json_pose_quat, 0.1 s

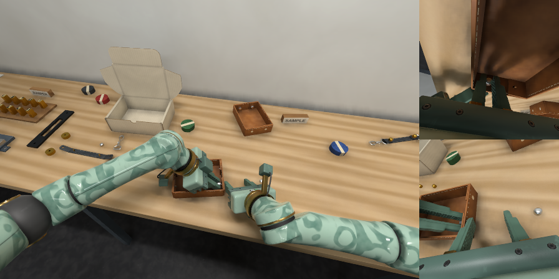R 451 -83 806, 74 24 -62, 21 -97 -13, 54. L 453 -17 811, 3 -58 -82, 100 5 0, 12. Base. Head 0 48. Camera 162 0 1330, 67 0 -74, 0 -100 0
{"right": {"position": [0.451, -0.083, 0.806], "rotation": [0.105, -0.898, -0.067, -0.421], "gripper": 0.054}, "left": {"position": [0.453, -0.017, 0.811], "rotation": [0.220, 0.657, 0.691, -0.207], "gripper": 0.012}, "base": [0.000, 0.000, 0.000], "head": [-0.001, 0.838]}

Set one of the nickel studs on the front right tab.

{"left": {"position": [0.453, -0.021, 0.808], "rotation": [0.221, 0.657, 0.691, -0.207], "gripper": 0.000}}
